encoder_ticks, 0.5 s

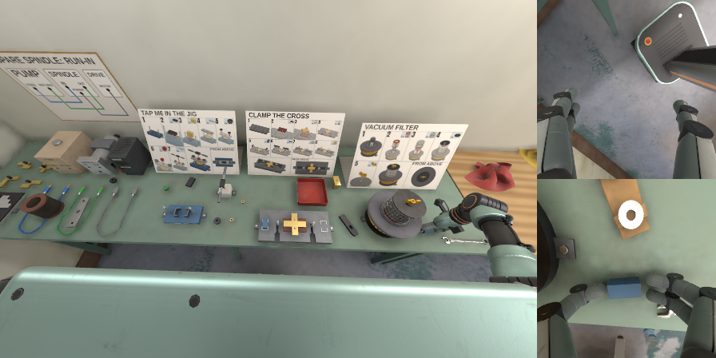R joints 5 51 55 54 -72 52, 365 -650 866, 0 -1 -100, 16 -99 1, 48, tips 0 -33 130, 12 32 131, -12 32 131. L joints -58 32 123 18 -62 69, 108 330 832, 0 0 -100, -64 -77 0, 126, tips 0 75 145, 12 -74 147, -12 -74 147. Torso joints 861. Base. Camera 120 1 1609, 54 2 -84, 3 -100 0
2099,2629,2669,2662,1224,2645,48,0,-33,130,12,32,131,-12,32,131,1387,2409,3443,2258,1346,2831,126,0,75,145,12,-74,147,-12,-74,147,861,0,0,2048

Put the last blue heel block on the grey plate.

2099,2629,2670,2662,1224,2645,36,0,-28,130,12,23,131,-12,23,131,1387,2409,3443,2258,1345,2830,126,0,75,145,12,-74,147,-12,-74,147,861,0,0,2048
